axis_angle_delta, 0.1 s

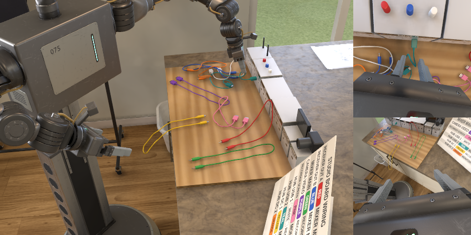R 432 -146 357, 4 75 -66, 100 -6 0, 110. L 318 731 113, 24 17 -95, 57 -82 -1, 33. Base. Camera 1078 -603 1028, -52 59 -62, 77 63 -6

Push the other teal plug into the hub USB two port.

right position: 0.0 0.0 0.0
left position: -4.8 -2.0 -0.2; rotation: -0.06 0.09 -0.99 20.6
base: 0.0 0.0 0.0
